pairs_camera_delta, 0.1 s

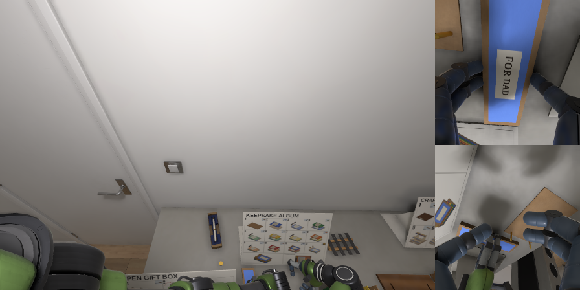R 344 592 738, -24 77 59, 57 60 -56, 36, tips 0 -27 130, 12 26 130, -12 26 131. L 154 679 774, -1 74 68, -100 0 -1, 59, tips 0 38 145, 12 -38 146, -12 -39 146. Base. Camera 1043, 0 -74 -67

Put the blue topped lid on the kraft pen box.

R: position x=+0 y=+0 z=+0 grip=+1 thumb thumb_x=+0 thumb_y=+0 thumb_z=+0 index index_x=+0 index_y=+0 index_z=+0 middle middle_x=+0 middle_y=+0 middle_z=+0 | L: position x=+0 y=+0 z=+0 grip=-16 thumb thumb_x=+0 thumb_y=-9 thumb_z=-1 index index_x=+0 index_y=+9 index_z=-1 middle middle_x=+0 middle_y=+9 middle_z=-1 | base forward=+0 left=+0 turn_left=+0.0
